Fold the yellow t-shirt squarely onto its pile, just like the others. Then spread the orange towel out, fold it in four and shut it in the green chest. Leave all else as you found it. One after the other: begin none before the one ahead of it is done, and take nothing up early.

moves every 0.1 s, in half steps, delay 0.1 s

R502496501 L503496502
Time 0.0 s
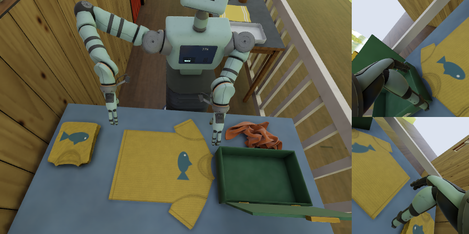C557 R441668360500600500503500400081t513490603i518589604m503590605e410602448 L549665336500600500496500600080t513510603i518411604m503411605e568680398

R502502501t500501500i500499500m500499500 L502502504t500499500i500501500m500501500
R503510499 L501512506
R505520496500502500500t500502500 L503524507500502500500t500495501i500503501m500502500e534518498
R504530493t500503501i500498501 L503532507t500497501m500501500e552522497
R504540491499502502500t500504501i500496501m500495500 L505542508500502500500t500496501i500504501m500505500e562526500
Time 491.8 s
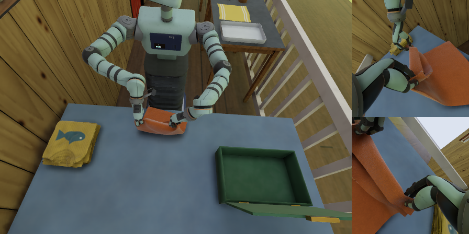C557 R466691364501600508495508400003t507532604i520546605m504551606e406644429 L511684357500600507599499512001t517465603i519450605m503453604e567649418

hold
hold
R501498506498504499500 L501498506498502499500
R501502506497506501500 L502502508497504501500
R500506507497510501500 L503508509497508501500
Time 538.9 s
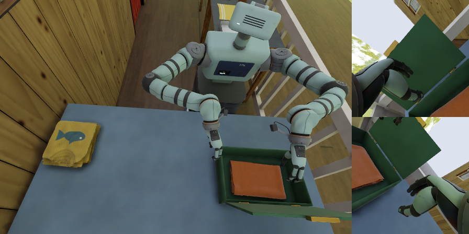C557 R548670318504598483521482404038t512514605i518565605m503565605e481644388 L609652291498595468506532594047t512491605i518431605m503430606e673629369

R475490558482488495500t500499500i500501500m500501500 L504450486476498501500t500502500
R475490558480488494500i500501500 L504452483476500501500t500503500i500496500m500496500
R478490557480488494500t500499500i500501500m500501500 L503454481477500502500
R480492556481488493500i500501500 L503458476480500501500t500503500i500497500m500497500
R480494556481488493500t500498500i500501500m500501500 L503460473480500501500t500503500i500498500m500498500e488494497
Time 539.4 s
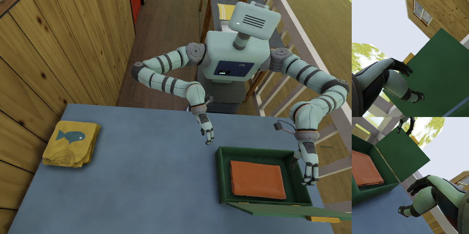C557 R541667333512593465530463412040t512513605i518566605m503566605e467645405 L609639285497585448504552585055t512494605i518426605m503426606e674628370

R480494556481488493500i500501500 L501462472480500501500t500503500i500498500m500498500
R481494555484488492500i500501500m500501500 L501462472481500500500t500503500i500497500m500497500
R486494548485488493500 L503466473483500501500
R490496541487490494500 L504472479487500501500t500502500
R492496531489492495500 L504480483492500502500
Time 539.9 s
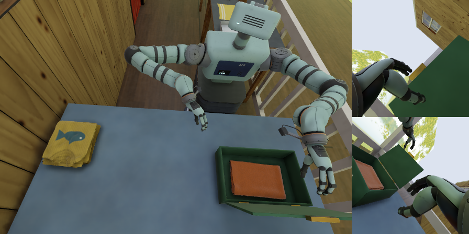C557 R536666347522585452536447423043t512512605i518567605m503567605e458639427 L609630277496576435504565576062t512498605i518423606m503423606e671627369

R495496523493494496500 L502486489493500500500
R499498513 L503492495
hold
hold
hold
L501496498
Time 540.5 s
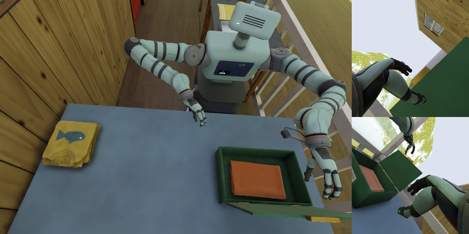C557 R536666351526582449537443427043t512511605i518567605m503567605e457634435 L610628274496573432504568573064t512499605i518422606m503422606e669627368

L500496493
L500498486499500502500
L500498478497500501500
L501498472
L500500471
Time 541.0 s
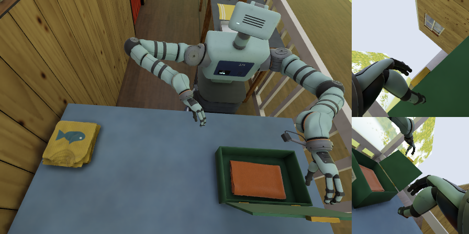C557 R536666351526582449537443427043t512511605i518567605m503567605e457634435 L609628270496573431504569573064t512499605i518422606m503422606e666628367

L499500468497498501500
L499500468t500501500i500499500m500499500
L499502468497500501500
L501506469497500501500
L501510472497500501500
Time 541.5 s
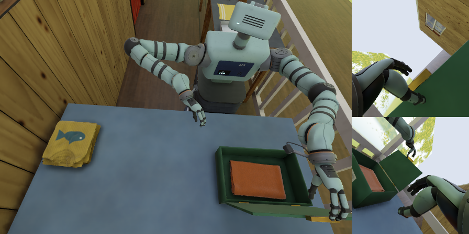C557 R536666350526582449537443427043t512511605i518567605m503567605e457634435 L608629261496572431503570572065t512500605i518422606m503422606e657629365

L501516477497500501500
L501524487
L503528499
L503526507
L502522511e510510499
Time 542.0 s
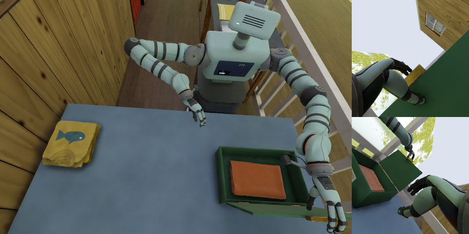C557 R535666350526582449537443427043t512511605i518567605m503567605e457634435 L608635255496571430503570571065t512500605i518422606m503422606e651633364

L502516511e507506500
L503510509e502506497
L503506507
L502504504500500500500i500504501
Li500506501
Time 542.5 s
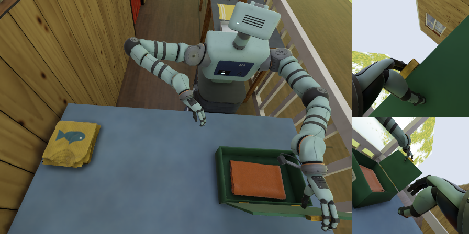C557 R536666351526582449537443427043t512511605i518567605m503567605e457634435 L608639256496571429503571570068t512500605i518417605m503422606e654634364

Li500507501
L502500504t501498500i500504501m500502500
L503498507t501497500i500505501m500501500
L503494509t501490501i500509502m500503500
L503492509t500487501i499512502m500504500
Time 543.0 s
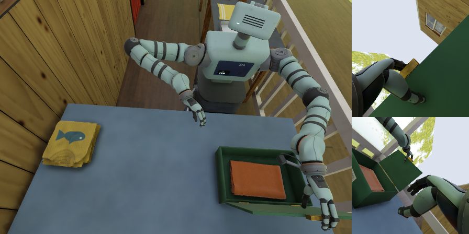C557 R536666350526582449537443427043t512511605i518567605m503567605e457634435 L608639257496570429503571570065t513498605i518417605m503423606e655634364

L504492512t501483500i499515502m500505500
L503492514t501484499i499515501m500505500
L504494512t501486497i500516499m500507499
L504496512t499512499i500503499m501500500
L504498512t499517499m500498500
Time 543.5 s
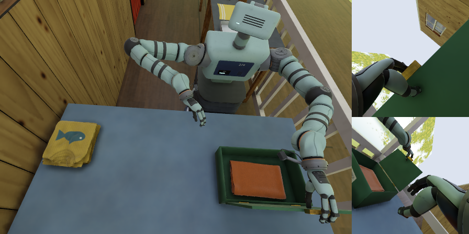C557 R536666351526582449537443427043t512511605i518567605m503567605e457634435 L608636260496570429503571570037t514480604i518429606m503430605e657633364

L504498512t498513500i500503499m500502500
L503492514t499506500i500501500m500501500
L502490516t500499500m500501500
L502492516t500499500i501500500m501500500
L503494514t501497500i500502500m500501500
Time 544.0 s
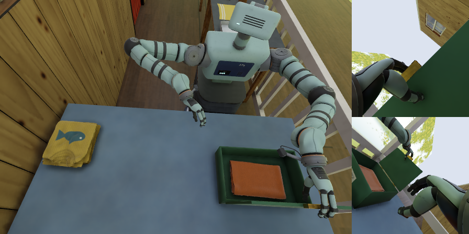C557 R536666350526582449537443427043t512511605i518567605m503567605e457634435 L608636262496571429503571571051t512494604i518430605m503430605e661633365

L503494514t501491500i500506500m500503500
L503494514t500498500i499500500m499500500
L503494514t500498500i500501500m500501500
L503494514t500501500i500498500
L503494514
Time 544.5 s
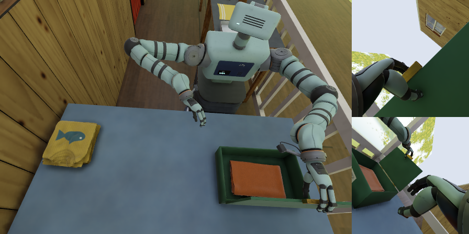C557 R536666350526582449537443427043t512511605i518567605m503567605e457634435 L609635265496571429503571571044t513489604i518432605m503431605e663633366

L503494514t500499500i500501500m500501500
L503494514m500501500
L501494513
L503494514t500499500
L503494514t500493500i500504500m500503500e505492503
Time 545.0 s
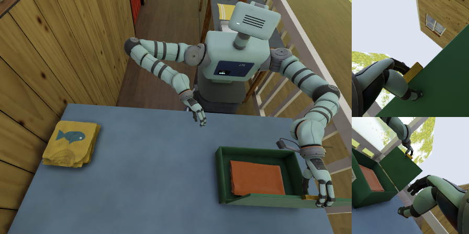C557 R536666350526582449537443427043t512511605i518567605m503567605e457634435 L609634268496571429503571571043t513489604i518433605m504432605e666632366

L503496514t500497500i500502500m500501500
L503496514t499500500i500501500
L503496514t500502500m500501500
L503494514m500501500
L503494514t500499500
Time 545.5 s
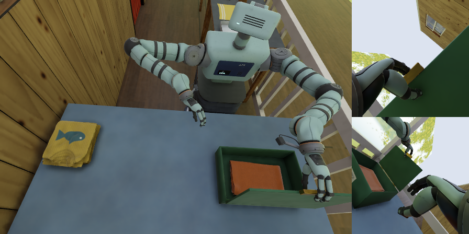C557 R536666350526582449537443427043t512511605i518567605m503567605e457634435 L609634272496571429503571570039t513486604i518435605m504434605e668631367

L503496514t500494500i500503500m500501500
L502498516t500499500i500501500
L503496514i500502500m500502500
L501496513t500501500m500501500
L501496513
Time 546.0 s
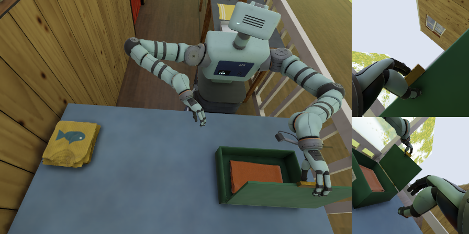C557 R536666350526582449537443427043t512511605i518567605m503567605e457634435 L609633275496571429503571571036t513485605i518436605m504436605e670631368

L503496514
L503496514t500499500m500501500
L503496514
L503496514
hold
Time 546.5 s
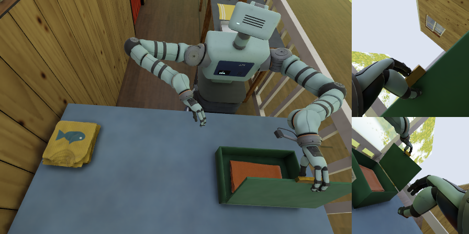C557 R536666350526582449537443427043t512511605i518567605m503567605e457634435 L609633278496571429503571571035t513485605i518437605m504437605e672631368

L501498506
hold
hold
L503496507t500499500i500501500
L504496512t500498500i500502500m500501500
L503498518t500494499i500503499m500502499
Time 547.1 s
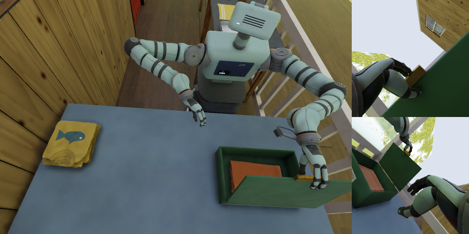C557 R536666350526582449537443427043t512511605i518567605m503567605e457634435 L609633279496571429503571571035t513485605i518437605m504437605e673631369

L502498523t501488498i500507499m500504499
L503498528501502498500t501484496i500509498m500505498
L504500531t501490498i500506500m500503500
L504502531500500500500t499506501i500497501m500499501
L504506531t499511503m500499502e513498506
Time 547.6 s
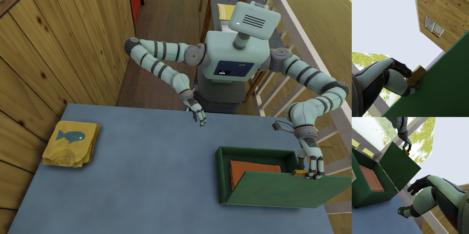C557 R536666351526582449537443427043t512511605i518567605m503567605e457634435 L610634286496571429504571571015t514471602i518446604m504442604e677631370

L504506531t499512503m500499501
L503508533t500508501
L504508531
L504508531t500501500i500501500m500501500
L502508530t500498500
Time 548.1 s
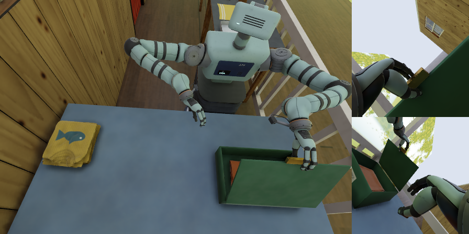C557 R536666351526582449537443427043t512511605i518567605m503567605e457634435 L610636294496571429504571571032t513486605i518441605m504441605e681631372

L502510530t500498500i500499500
L504510531t501491498i500502499m500502499
L504510531t501485497i500506499m500504499
L502510530t501479495i500511498m500506498
L503512528t501480494i500511497m500506498e507500504
